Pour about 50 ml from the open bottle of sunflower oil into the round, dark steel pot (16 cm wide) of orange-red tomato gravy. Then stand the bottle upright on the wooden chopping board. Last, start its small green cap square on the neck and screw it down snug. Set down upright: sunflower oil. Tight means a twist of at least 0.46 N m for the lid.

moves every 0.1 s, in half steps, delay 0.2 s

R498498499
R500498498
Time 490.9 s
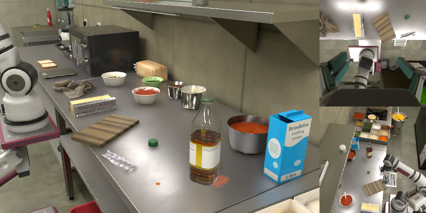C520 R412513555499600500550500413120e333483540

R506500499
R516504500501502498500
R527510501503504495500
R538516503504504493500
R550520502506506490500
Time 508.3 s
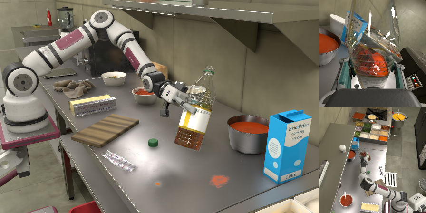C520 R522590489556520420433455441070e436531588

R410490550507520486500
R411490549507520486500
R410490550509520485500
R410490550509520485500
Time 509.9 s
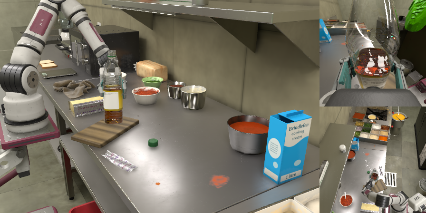C520 R450588531519529406402498479070e385503605

R473532515
R483518506
R490506502502502500500
hold
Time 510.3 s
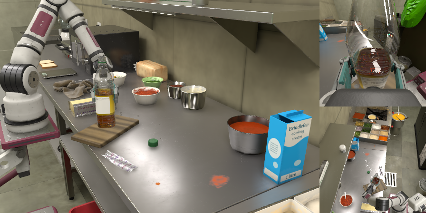C520 R444595535518528406402499481070e384507610

hold
hold
hold
R500496498
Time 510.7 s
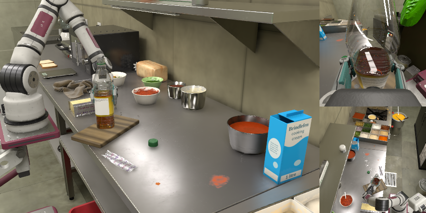C520 R444596535517529406402500482070e384507610

R501496496
R501496498
R500496498
hold
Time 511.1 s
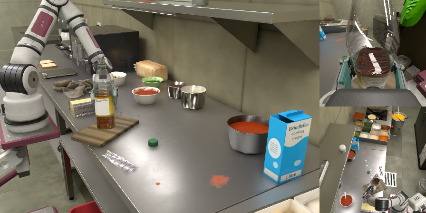C520 R444596535517529406402500482070e384507610

hold
R503486495
R508478492e496492493
R519468485502498500500
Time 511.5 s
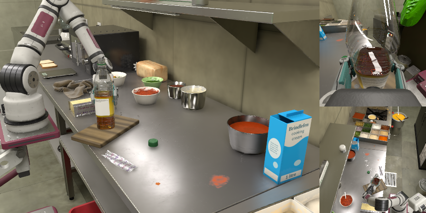C520 R444595535517529406402499482070e384507609

R531462478500496500500
R549462465497492503500
R568470458496488507500
R580482451492484510500e548520500
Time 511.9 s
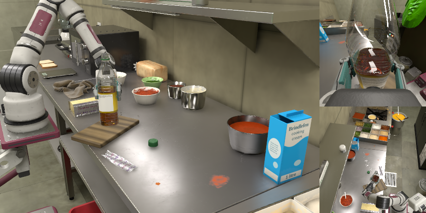C520 R452589530520529406402499479070e386504605

R589492444490480511500e558534510
R591498444491478513500e564538508
R591498444493480512500e566536500
R591498446493480512500e567540495
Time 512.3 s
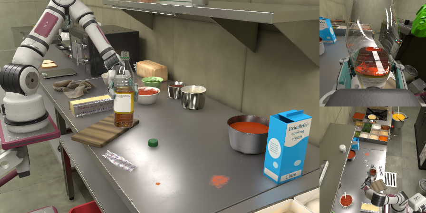C520 R470588519529525408406489467070e399510606

R593498445491478515500
R593498443491478515500
R591498446491478513500
R591498446491478513500
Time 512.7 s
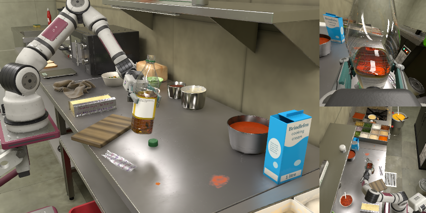C520 R494589505542522412415476453070e414519604

R590498446491478513500
R591498444493480512500
R590498446493480514500
R591498446491478515500
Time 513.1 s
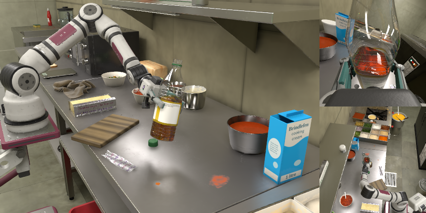C520 R511589494552521417424467444070e428527597

R591498446491478513500
R593498445491480513500
R590498448491480513500
R590496446491478513500
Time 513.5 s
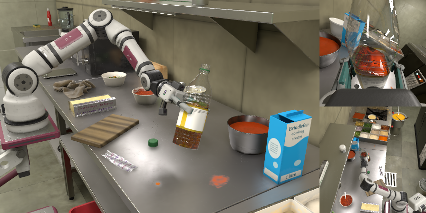C520 R534590481562522425438455436070e441532582

R590496446491478513500
R585498452489480513500
R574500458487482516500
R554502470482488517500
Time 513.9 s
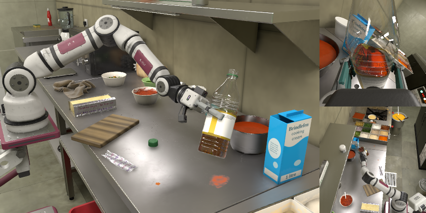C520 R551591471570523432451446432070e450537564

R533504483475492517500
R516510498471496518500
R502510501468498519500
R500510506466500519500
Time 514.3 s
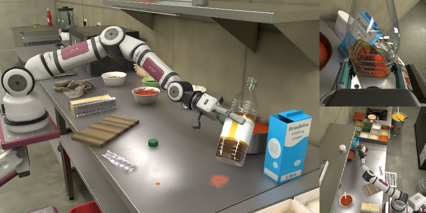C520 R560595466571520433465427441070e455549561

R499508504466500519500
R499506504466500519500
R496502499466500519500
R496500501468500519500
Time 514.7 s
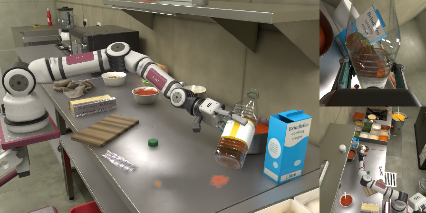C520 R560597466569514429475412459070e457566568

R495498497471500518500
R496492501476500512500
R495486497480500511500
R496482499484500508500
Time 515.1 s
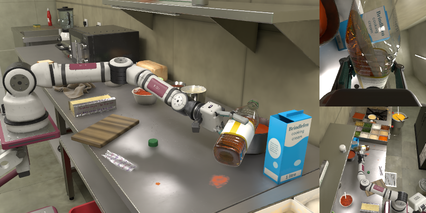C520 R560598466568508427487403478070e456580572

R495478495485500508500
R495480497489500507500
R495480497491500504500
R496484499493500504500
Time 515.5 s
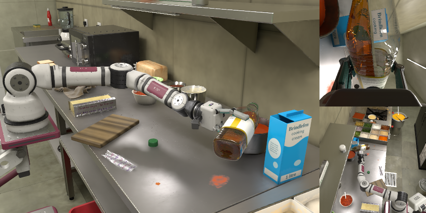C520 R560595465567504426493401488070e456582572

hold
R498490499
hold
R498492500498500500500
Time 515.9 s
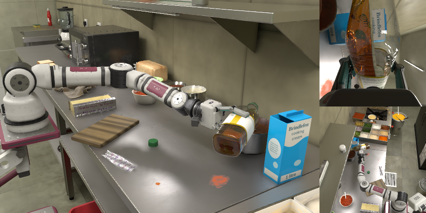C520 R560594465567503426495401491070e456583572

hold
hold
hold
hold
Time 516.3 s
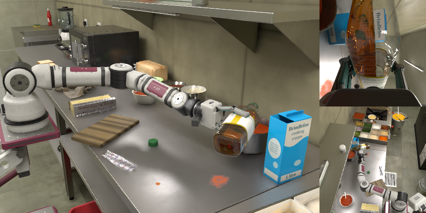C520 R560594465567503426495400491070e456583572

R496492501
R494490501
hold
hold
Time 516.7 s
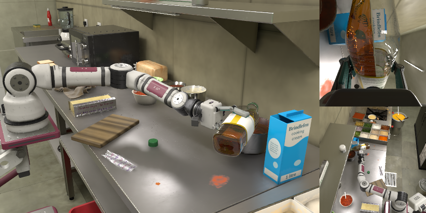C520 R559594465567503426495400491070e456583572

hold
hold
hold
hold
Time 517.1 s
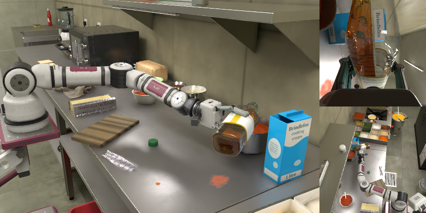C520 R559594465567503426495400491070e456582572

hold
hold
hold
hold
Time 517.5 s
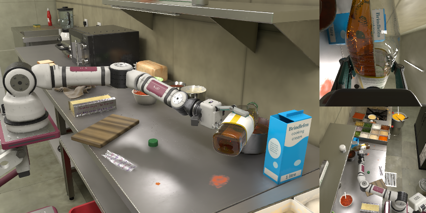C520 R559594465567503426495400491070e456582572

hold
hold
hold
hold
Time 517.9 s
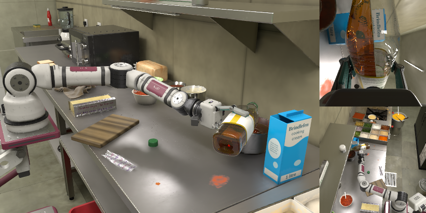C520 R559594465567503426495400491070e456582572

hold
hold
hold
hold
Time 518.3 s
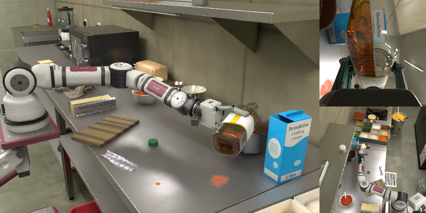C520 R559594465567503426495400491070e456582572

R499500502503500497500
R499508504511500493500
R501520506517500487500
R501524506525500483500
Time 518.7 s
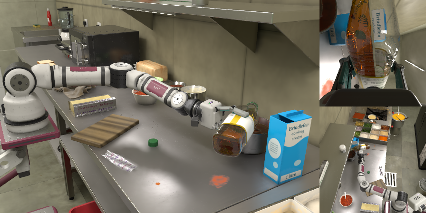C520 R560596466567505426491401486070e456582572

R501520504530500482500
R498502500532500481500
R496486499532500481500
R495472497530500482500
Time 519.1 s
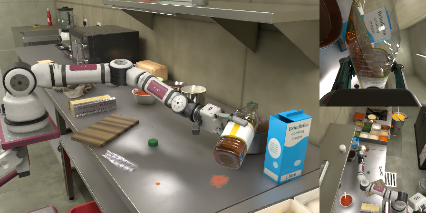C520 R560600466569512428477410463070e457575571

R496466499530500482500
R493466498532500481500
R490468501530502482500
R481470507527502483500
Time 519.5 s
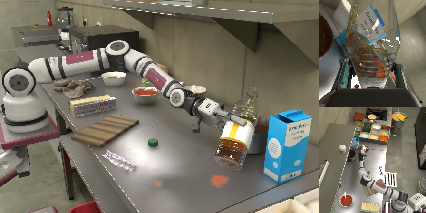C520 R559595466571519432465426443070e455555564

R460476522520506482500
R438480532514512484500
R423488546511516487500e470470569
R413488549509518487500
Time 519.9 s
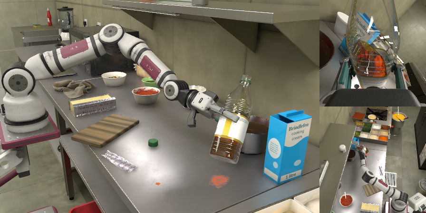C520 R552592471570521432455439435070e451541566

R410486552507520488500
R410490552507520488500
R411488549507520486500
R411488547507520486500
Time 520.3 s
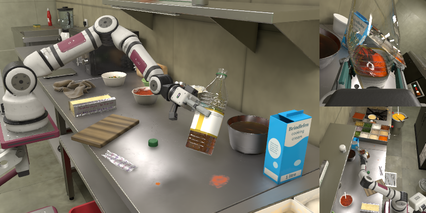C520 R534591482562520424441449438070e442536584

R412490551507520486500
R411490549507520486500
R411490549507520486500e444490562
R411488549507518486500e440472546
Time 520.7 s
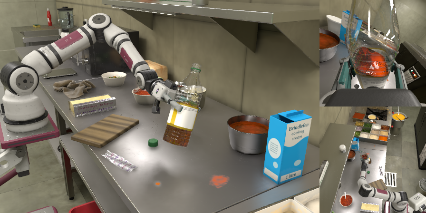C520 R512590494552520417426461445070e431536601

R410490550509518487500e434462540
R410490550509520487500
R410490550509520485500
R411490549507520486500
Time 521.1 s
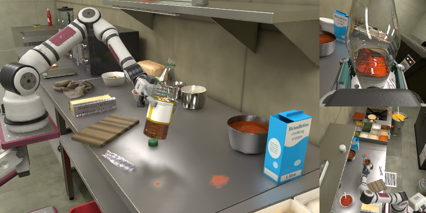C520 R493589506542521412416473453070e417528609

R412492551507520488500
R411492549509520487500e434460509
R410490550509520485500
R414492551507520486500
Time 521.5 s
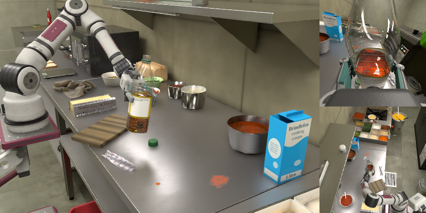C520 R477588515533524409409483463070e402518611

R412492551509520485500
R412492551509518487500
R417498546507518488500e442476498
R426510542506516490500e452492508
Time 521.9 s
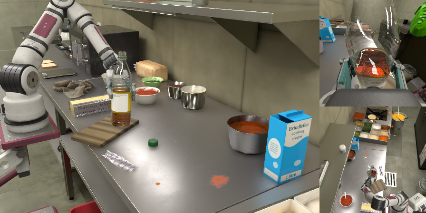C520 R458588527523527407404494474070e388509610

R444524533502510493500e472510520
R458534523e486520526
R474528513e496522524
R484518508e497512513
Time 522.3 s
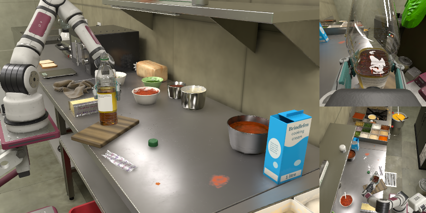C520 R445594534518528406402500481070e381510613

Re499506504
R498498499
hold
R498494499502500500500
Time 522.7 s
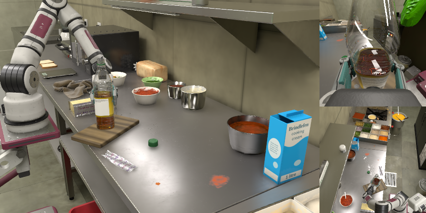C520 R444596535517528406402500482070e380512615

hold
hold
R500496500
hold
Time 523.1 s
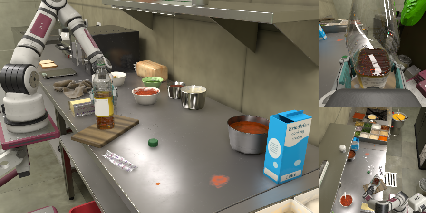C520 R443596535518529406402500482070e380511615

R500498498
R500502498
R498504499
R498504499
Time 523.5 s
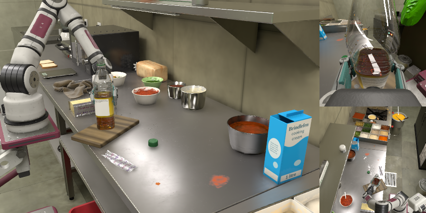C520 R444597535518529406402500482070e381512615

R498506499
R498494499
R498494500
hold
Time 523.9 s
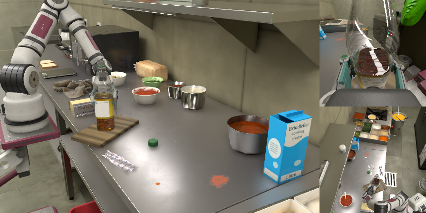C520 R443598535518529406402500482070e381512616

R500496498
hold
hold
R498494500500500500540
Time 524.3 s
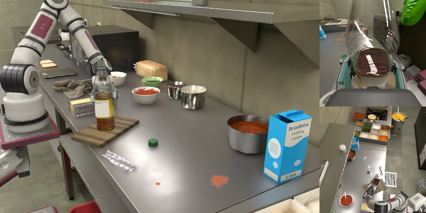C520 R444598535517529406402500482070e381512616

R500496500
hold
R500500498
hold
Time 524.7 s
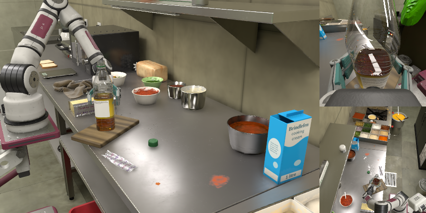C520 R444598535517529406402500482110e381512616

R497496503502500500500
R496492509504500499500
R493484522506498500500
R490476535511496503500
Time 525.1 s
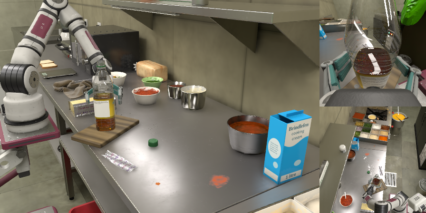C520 R443597537518530406402500482110e380511615

R489470552516496504500
R487464563517496504500e458442441
R486458574519494503500e456442431
R486456576520492505500e463448427
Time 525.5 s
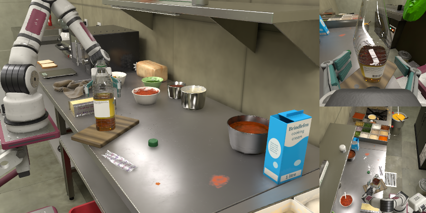C520 R441590550520542412403500478110e373499603

R489468554516494504500e485462440
R494484524e508476459
Re524488473
R501498498e525492477
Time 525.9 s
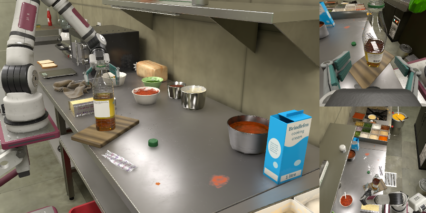C520 R439586559522550417403500474110e369490590

Re523492478
R501490506502498501470e518488466
R507474527509488504500e503478446
R517462541514474507500
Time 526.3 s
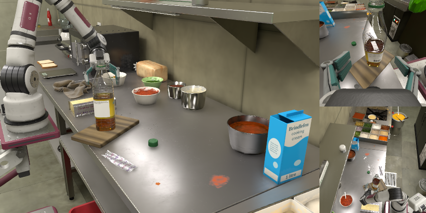C520 R439585560523551417404500474109e374488584

R529458534514462507500
R545462522512454507500
R556462510510446508500
R563462505508442508500
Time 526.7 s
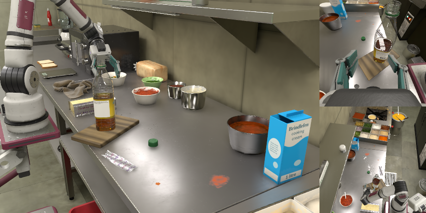C520 R447576568543561433416498445080e371482568

R566460502508440508500
R566464500508440508500
R564472490509448510500
R562484478510456514478
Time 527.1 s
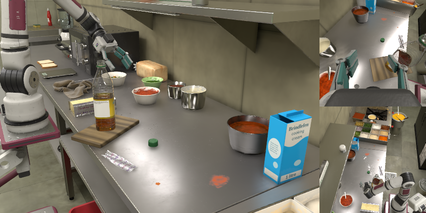C520 R462569569562568461448498415080e369479547

R560500462513466517500
R557510448511478520500
R548518444509490520500
R538520447509498518500
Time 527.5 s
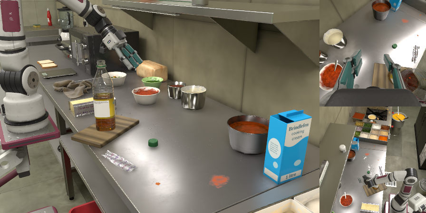C520 R475570560558579480467499405058e368479540

R533518450508500516500
R524512465505500511500
R515506478502500508500
R507504486501500506500
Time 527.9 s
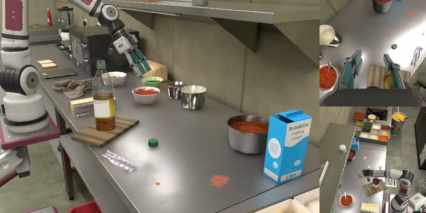C520 R481574551549586483467500406058e374480552

R507504486501500504500e516502506
R509506485501500504500e519502493
R508504483503500503500e519502487
R507504486503500505500e517502485
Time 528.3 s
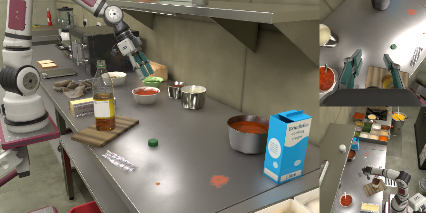C520 R483576548546587484467500406058e377481553

R507502486501500506500e518502483
R509504485501500506500e520502481
R507502486e518502481
R509504485503500503500e518502483
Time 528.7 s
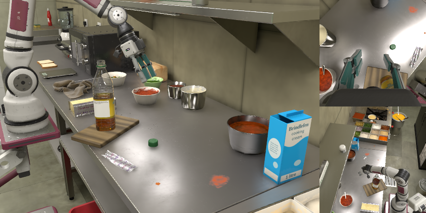C520 R486577546542589485467500406058e381481550

R507504486503500505500e518504483
R509506479502502508500e525506477
R515510471502502510500e535510468
R520514464505500511500e542512462
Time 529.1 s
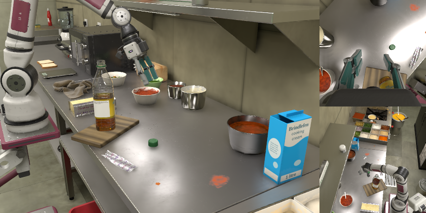C520 R488579542538591486466500406058e386482546

R521516462505500513500e543514460
R521516462505500513500e545518460
R521530451506500517500e554524451
R521544435507502521500e565536432
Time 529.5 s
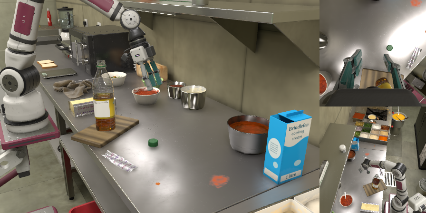C520 R493583534528595490467500406058e395485537

R511556431510502522500e562542418
R497564433509500520500e550546413
R488566437507500519500e537548412
R485566442506500517500e531552410
